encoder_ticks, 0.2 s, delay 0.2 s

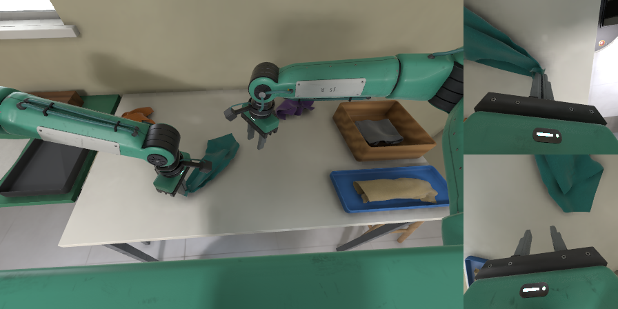R joints 96 32 -103 108 -88 79 -47, 536 -101 100, 0 1 -100, 85 53 0, 40. L joints 98 37 -117 130 80 -69 -18, 403 133 44, 0 0 -100, -93 36 0, 2. Torso joints 569. Head -3 53. Camera 130 -4 572, 60 -3 -80, -5 -100 0
3135,2417,879,3274,1042,2947,1513,40,3167,2474,719,3530,2964,1263,1846,2,569,2016,2650

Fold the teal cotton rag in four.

3104,2318,884,3219,1023,2936,1409,40,3167,2474,719,3530,2963,1263,1845,3,569,2016,2650
